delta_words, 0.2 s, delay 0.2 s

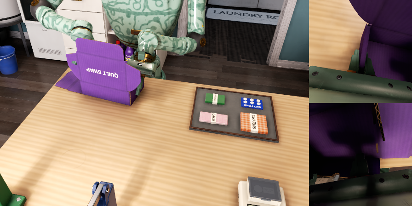R -211 673 1016, 28 96 4, -91 25 34, 0. L -69 680 909, -22 76 -61, -94 1 35, 9. Base. Camera 1588, 0 63 78, 100 -1 0

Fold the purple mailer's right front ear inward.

R left 74 up 22 near 4 tipnear 11 cw 3 tipright 8 L right 1 down 3 near 1 tipaway 0 close 3 B500500500
